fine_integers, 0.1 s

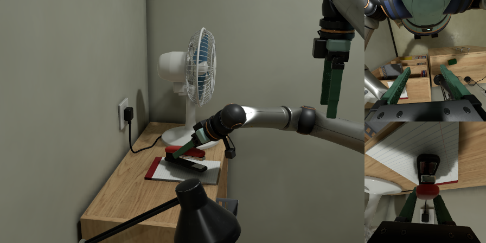R 639 -320 58, 67 -33 -66, 49 87 6, 36. L 284 -26 318, 0 0 -100, 0 100 0, 80. Camera 438 843 577, 16 -93 -34, -99 -17 0
63872,-32006,5780,6098,22192,-1989,3580,28372,-2563,31795,-20,31407,-31,8000

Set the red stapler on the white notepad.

63859,-31891,5176,6149,22135,-2123,2680,28356,-2542,31804,-21,31405,-36,8000
